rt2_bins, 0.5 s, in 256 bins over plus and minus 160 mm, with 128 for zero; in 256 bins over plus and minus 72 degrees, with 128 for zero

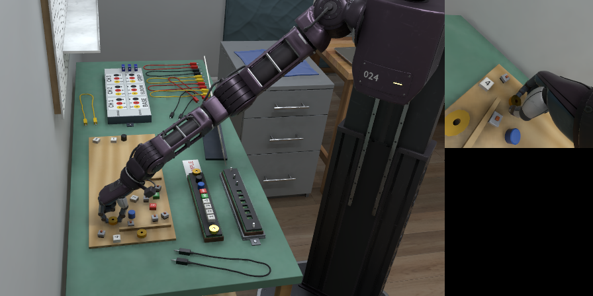R 515 -491 22, 0 0 -100, 71 -70 0, 9, tips 13 24 104, 13 55 105, 6 36 56, -9 34 51, -18 33 46. Base. Camera 1223 226 896, -73 -42 -54, -54 84 7

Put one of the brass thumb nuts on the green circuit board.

0 128 129 152 128 128 128 255 128 128 128 128 128 128 128 128 126 128 129 126 128 129 126 128 128 128
